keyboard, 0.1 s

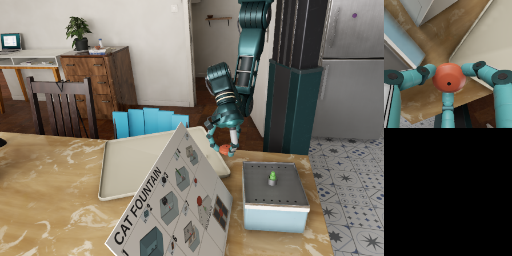R 89 465 747, -1 100 -1, -28 1 96, 42, tips 0 -28 151, 27 15 151, -25 15 151. Base. Camera 592, -3 46 89, 100 6 0

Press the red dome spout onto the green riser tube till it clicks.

> d12 r8 s16 q1 x15
